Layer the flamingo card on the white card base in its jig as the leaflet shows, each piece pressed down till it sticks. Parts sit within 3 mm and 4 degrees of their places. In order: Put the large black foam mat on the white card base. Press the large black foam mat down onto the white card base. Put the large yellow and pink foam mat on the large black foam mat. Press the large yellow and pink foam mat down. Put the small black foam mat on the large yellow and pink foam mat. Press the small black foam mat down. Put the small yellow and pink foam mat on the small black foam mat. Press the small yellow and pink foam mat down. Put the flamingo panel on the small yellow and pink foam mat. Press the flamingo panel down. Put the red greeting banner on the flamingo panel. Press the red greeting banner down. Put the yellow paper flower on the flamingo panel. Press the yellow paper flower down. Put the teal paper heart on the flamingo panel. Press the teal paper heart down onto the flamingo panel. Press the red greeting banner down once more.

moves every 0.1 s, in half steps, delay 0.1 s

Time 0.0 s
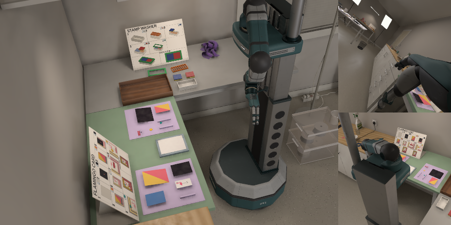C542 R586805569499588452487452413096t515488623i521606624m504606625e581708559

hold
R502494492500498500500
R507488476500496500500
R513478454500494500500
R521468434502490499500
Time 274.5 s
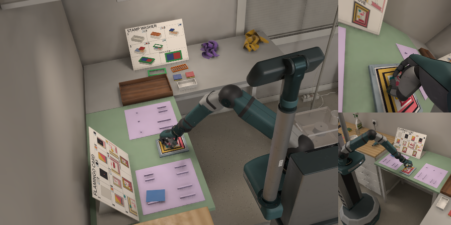C542 R467835558495600497420498559003t518532607i519557608m506544569e544717515

hold
Ri500498499
Ri500499500
Rt500499500i500501500
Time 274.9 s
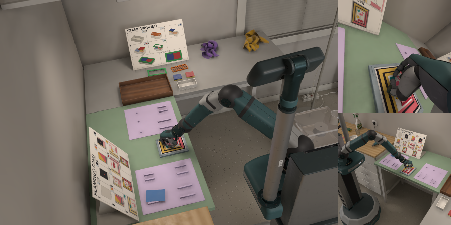C542 R467835558495600497420498560003t518532607i519557609m506544569e544717515

Rt500496501i500503500
Rt500494501i500506499
Rt500493501i499511500m500500503
Rt499497499i498509499m500500504
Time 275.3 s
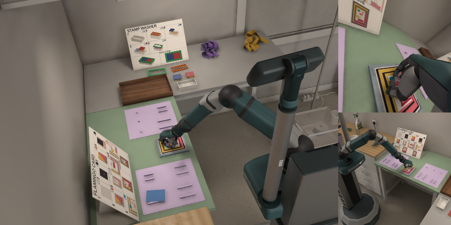C542 R467835558495600497420498560008t518529607i519559608m506544569e544717515

Rm500500504
Rm500500503
hold
hold
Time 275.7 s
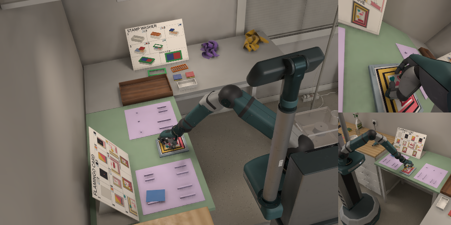C542 R467835558495600497420498560015t517526606i517568608m506543574e544717515

R500494500
R503488501
R506482503
R510482506500502500500
R507488505
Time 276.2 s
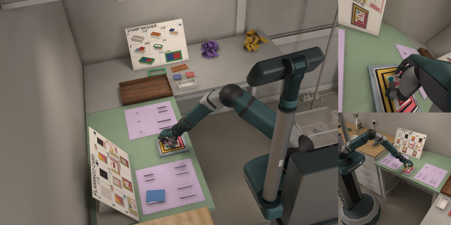C542 R467833559495600497420498560015t517526606i517568608m506543574e545715514

hold
hold
hold
R496504497
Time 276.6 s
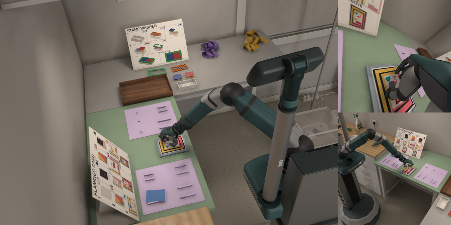C542 R468832559495600497421498561015t517526606i517568608m506543574e545714514

R492510493
R494514494
R498514496499500498500
R500512500
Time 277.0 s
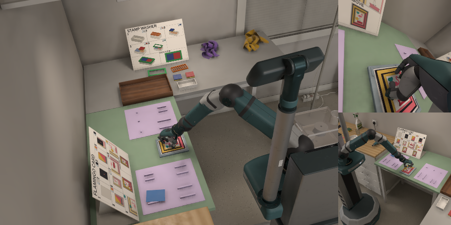C542 R467834558495600496420498561015t517526606i517568608m506543574e544716514

R500508500500500500500
hold
hold
R500500500
hold
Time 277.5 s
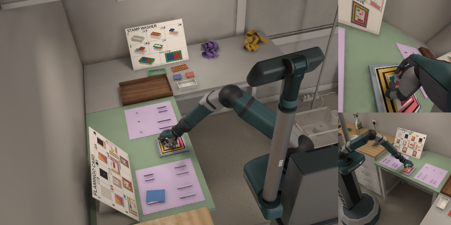C542 R467835558495600496420498561015t517526606i517568608m506543574e544717515

Rt501505500i501495500
hold
hold
Ri500495500
Rt500501500i500495500
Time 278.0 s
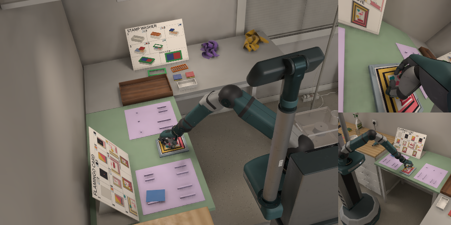C542 R467835558495600496420498561009t518530606i518564608m506543574e544717515

Rt500501500i500495500
Rt500503500i501495500
Rt500504500i501495500
Rt500504500i501495500
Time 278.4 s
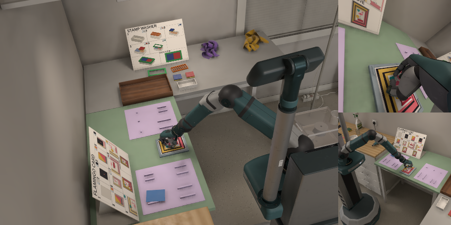C542 R467835558495600496420498561003t518532607i518558608m506543574e544717515

Rt500501500i500499500
Rt500501498i500498498m500500499
Rm500500497
Rt500503498i500496498
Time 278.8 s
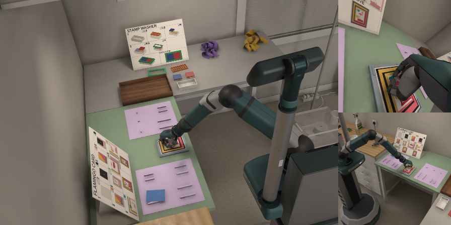C542 R467835558495600496420498561003t518533607i519557608m506543573e544717515

Rm500500497
hold
Rt500502499m500500498
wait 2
R501498502498502501500
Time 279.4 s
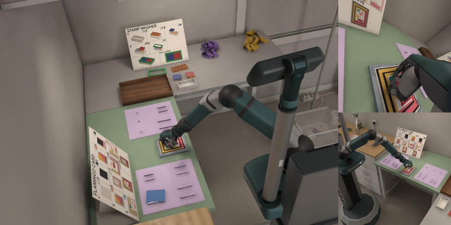C542 R467835558495600496420498561002t518533607i518557608m506544569e544717515

R502498504498504501500
R502500504496504502500
R501500502498504501500
R501500502
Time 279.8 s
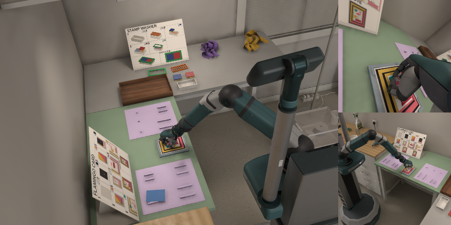C542 R467835559494600495422499563002t518533607i518557608m506544569e544717515

hold
hold
R503500501497504504500
R503498501496508505500
R501500502495508503500
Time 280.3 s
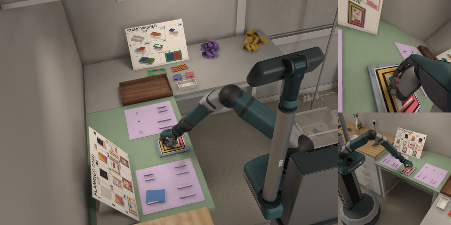C542 R467835559493600494423498564002t518533607i518557608m506544569e544717515

R501502502496506502500
hold
hold
Ri501497499m500500499
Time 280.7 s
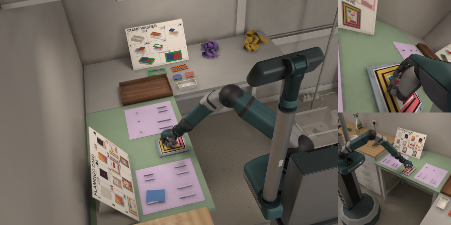C542 R467835559491599492426499567002t518533607i518557608m506544569e544717515

Rt500501500i500499500m500500499
Rt500499500i500501500m500500501
Rt500496500i499503500m500500501
Rt500494500i499506500
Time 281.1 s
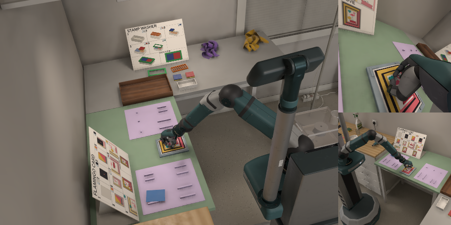C542 R467835559491599492426499567003t518532607i518557608m506543569e544717515

Rt500493500i499511499m500500502
Rt499496500
Rt499498499m500500504
hold
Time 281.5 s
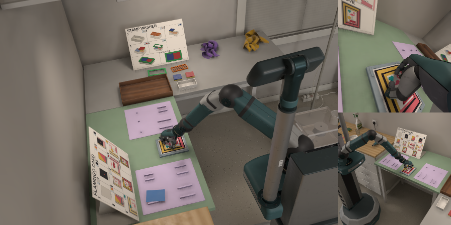C542 R467835559491599492426499567015t517526607i517567608m506543571e544717515

Rm500500503
R502498499
R502494499
R501488502
R506482503500502500500
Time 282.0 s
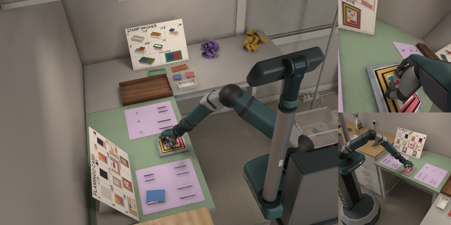C542 R468835559491599492426499567016t517525606i517569607m506543574e544717515

R510480506
R509486504
hold
hold
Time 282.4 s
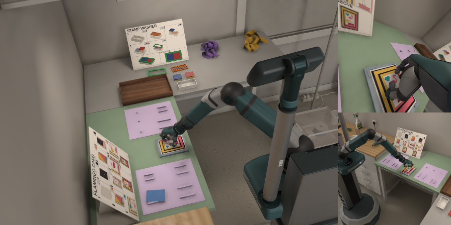C542 R469831560491599492426499568016t517525606i517569607m506543574e546714515

hold
R497502499502498499500
R496502497503492496500
R493504495506488494500
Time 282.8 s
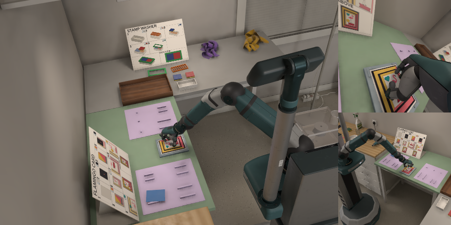C542 R469832560492599493425499567016t517525606i517569607m506543574e546714515

R489506492509484495500
R492508493509486495500
R494506494507488496500
R495508496
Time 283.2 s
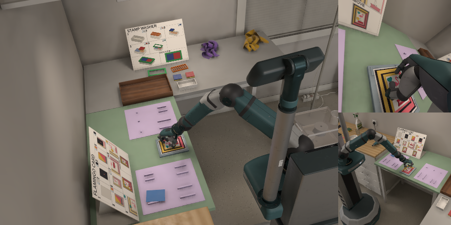C542 R467833559496600498419498559016t517525606i517569607m506543574e545715514

R496512497502496499500
R499512498
R500508500
hold
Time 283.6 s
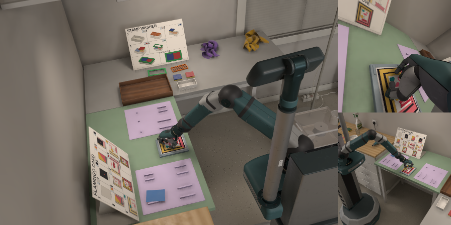C542 R467835558497600499417498556016t517525606i517569607m506543574e544717514

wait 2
Rt501510500i501490500
Rt501505499i501495499m500500499
Rt500503500i500497500m499500500
Rt500500501i500496500
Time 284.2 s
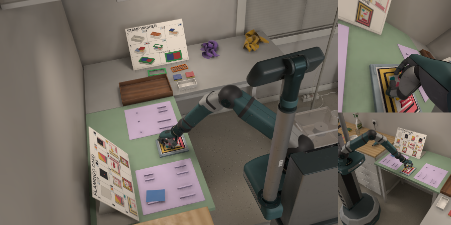C542 R467835558497600499417498556007t517531606i518563608m506543574e543717515

Rt500500501m500500501
Rt500502500
Rt500504500
Rt501503498i501497498m500500499
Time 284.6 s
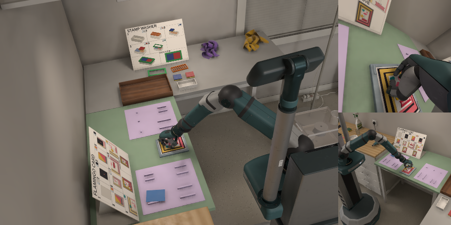C542 R467835558497600499417498556005t517532607i518559608m506543574e543717515

Rt501510495i502490495m500500497
Rt502515491i503486491
Rt501510495i502491496m500500497
Rt499496502i498507504m500500502
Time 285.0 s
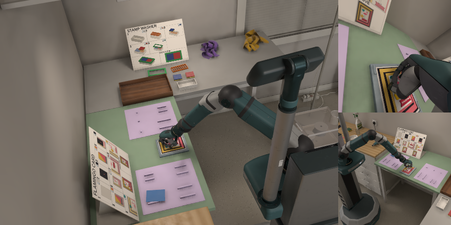C542 R467835558497600499417498556000t518540603i520551603m506543572e543717515

Rt499496503
Rt499496503i498507503
Ri499503501
Rt500499501
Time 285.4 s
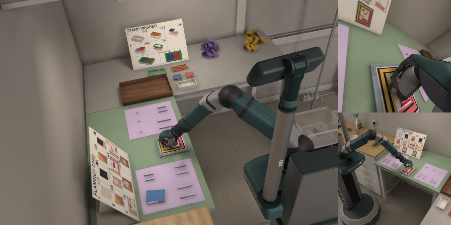C542 R467835558497600499417498556000t518537606i518558607m506543574e543717515

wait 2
Rt500499501
R498500501
R496500502
hold
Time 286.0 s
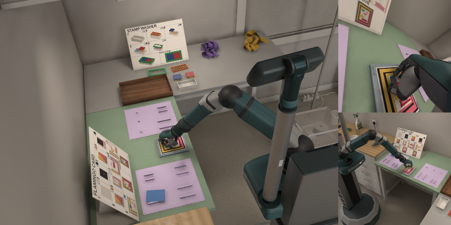C542 R467835558497600499417498556000t518536606i518558607m506543574e543717515

R497502504
hold
hold
hold
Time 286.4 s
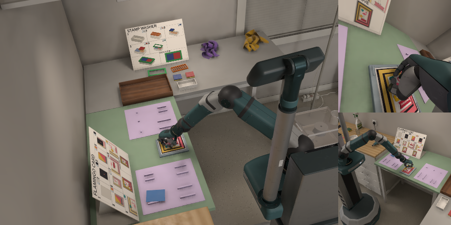C542 R466835559497600499417498556000t518536606i518558607m506543574e543718515

R500496500
R502492499
R504488500
R509486500
R513486502500502500500
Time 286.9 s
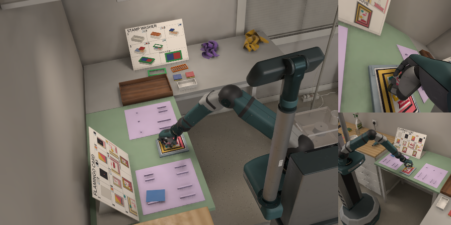C542 R466834559497600499417498556001t518535607i518558607m506543574e544717514

R514488504
R509492504
hold
hold
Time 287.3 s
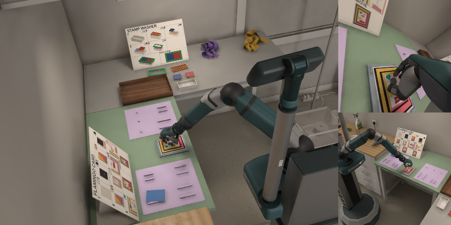C542 R469832559497600499418498557001t518535607i518558607m506543574e545714514

hold
R491502496504492498500t500493499i499507500
R480504493506486494500
R484506495504490495500t500494500
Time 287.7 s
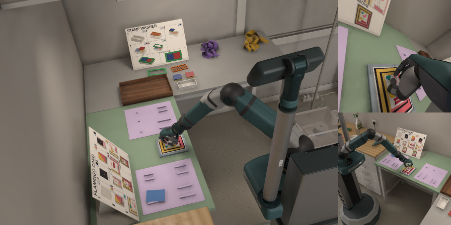C542 R467832559498600501416498554005t518532606i518562607m506543574e545714514

R494506497
R499508498
R500508500
R500508500
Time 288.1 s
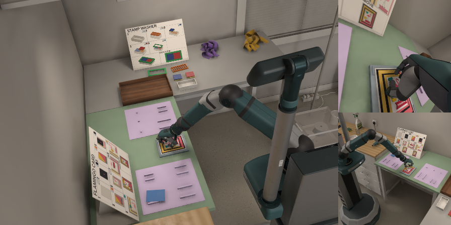C542 R466833558499600502414499552011t518529606i517565607m506543574e544716514

R500508500
R500508500
R500508500
R500506500
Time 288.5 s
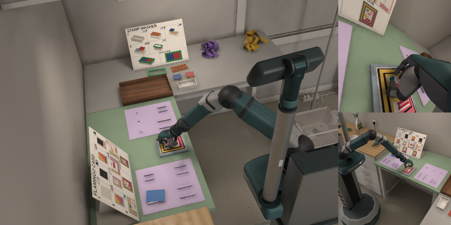C542 R466835558499600502414498552011t518529607i517565607m506543574e543717514

hold
hold
R502500499
Rt500505500i501495500
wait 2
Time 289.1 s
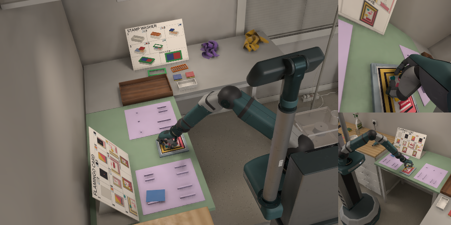C542 R466836558499600502414498552008t518530607i518563608m506543574e543718514

Ri500495500
Rt500501500i500495500
Rt500497500
Rt500498500i500499500
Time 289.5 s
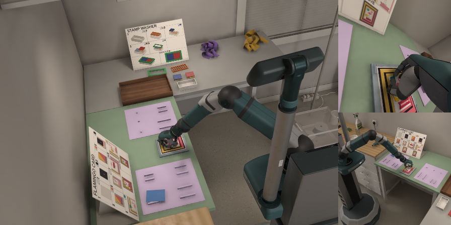C542 R466836558499600502414498552003t518533607i518558608m506543574e543718514

Rt500501499i500499499m500500499
Rt500503499i500498499m500500497
hold
Rm500500497
Rm500500497
hold
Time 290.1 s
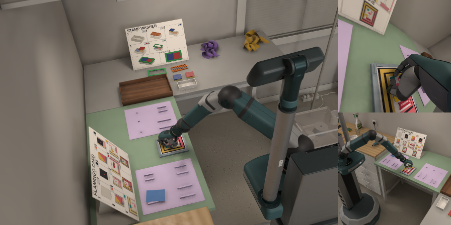C542 R466836558499600502414498552003t518533607i518558608m506543570e543718514

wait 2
R502498499
R504498498
R504498498
hold
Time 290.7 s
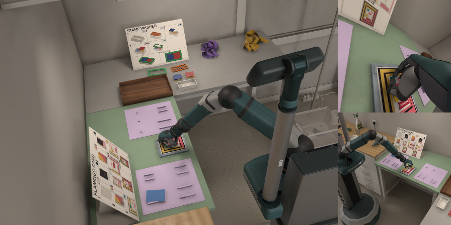C542 R466835558499600502414498552003t518533607i518558608m506543569e543717514

hold
hold
R504500498
hold
R505500497
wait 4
R505500497
hold
Ri501496498
hold
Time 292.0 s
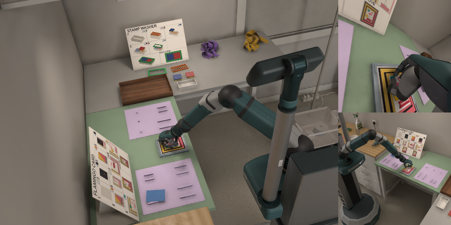C542 R467835558499600502414498552002t518534606i518560609m506543569e543717514

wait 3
R502498499
hold
R500498500t500501500i500497499
hold
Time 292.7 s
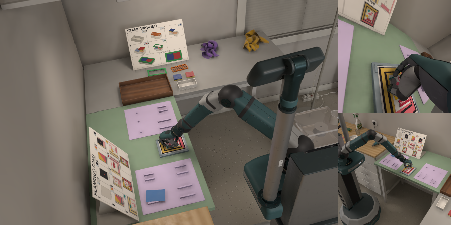C542 R467835558499600502414499552000t518535606i519555607m506543569e543717514

Ri500499500
Rt500501500i500499500
Rt500502501i500499501m500500506
Rt500504501i501496501
Rt500504500
R500494500t499504500i500497500
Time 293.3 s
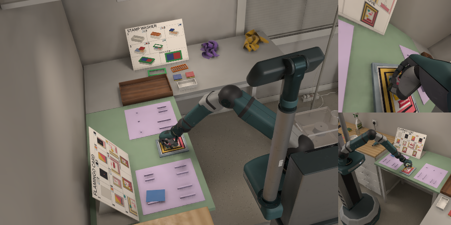C542 R467835558499600502414499552000t518538607i519553608m507543574e543717514

R502490499t500504500
R506486499t500504500
R513486499t500501499i500497499m500500499
R518486499500502500500t501501498i501496498m500500497
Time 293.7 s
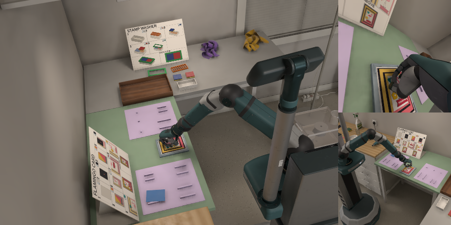C542 R468833558499600502414498552000t518541607i519552609m507543574e544715514

R516490500
R510494501m500500497
Rt500502499m500500497
hold
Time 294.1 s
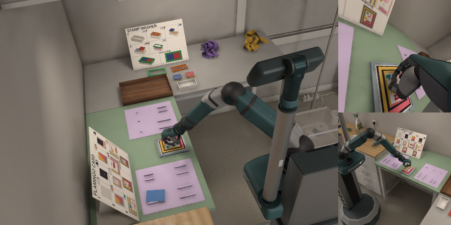C542 R471831558499600502415498553000t518539606i520551608m507543571e546712513

Rm500501498
Ri500499499
R498500501498502501500t500499499i499503499m500500501
R498502501498504501500t500494500i499509500m500499503
Rt500492502i499510500m500500505
